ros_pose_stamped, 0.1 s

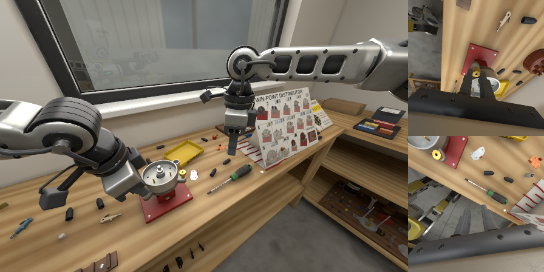R 399 -200 188, 0 0 -100, 85 -53 0, 25. L 385 51 132, 24 -20 -95, 92 35 16, 16. Base. Head -18 31. Camera 125 -27 413, 82 -26 -51, -31 -95 0
right_pose: {position: {x: 0.3987, y: -0.1996, z: 0.1880}, orientation: {x: 0.876, y: 0.482, z: -0.001, w: 0.000}}
right_gripper: {position: 0.0247}
left_pose: {position: {x: 0.3852, y: 0.0507, z: 0.1319}, orientation: {x: 0.568, y: 0.808, z: -0.013, w: 0.157}}
left_gripper: {position: 0.0165}
base: {forward: 0.0000, left: 0.0000, turn_left: 0.000}
head: {pan: -0.311, tilt: 0.540}

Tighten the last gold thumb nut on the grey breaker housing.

right_pose: {position: {x: 0.3998, y: -0.1999, z: 0.1878}, orientation: {x: 0.876, y: 0.482, z: -0.002, w: 0.000}}
left_pose: {position: {x: 0.3872, y: 0.0502, z: 0.1273}, orientation: {x: 0.568, y: 0.808, z: -0.014, w: 0.156}}
left_gripper: {position: 0.0152}
base: {forward: 0.0001, left: 0.0000, turn_left: 0.000}
